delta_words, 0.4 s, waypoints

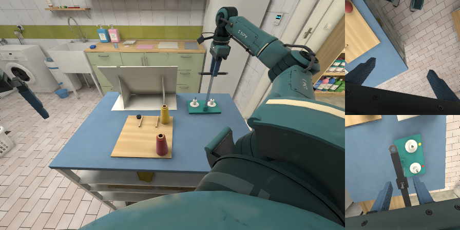R 201 247 593, -1 100 1, -1 -1 100, 44. L -348 191 179, 0 100 0, -72 0 -69, 110. Base. Head -44 42. Camera 509, 0 67 74, 100 0 0

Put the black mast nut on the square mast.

R left 34 up 41 near 5 tipaway 0 L right 0 B500500500
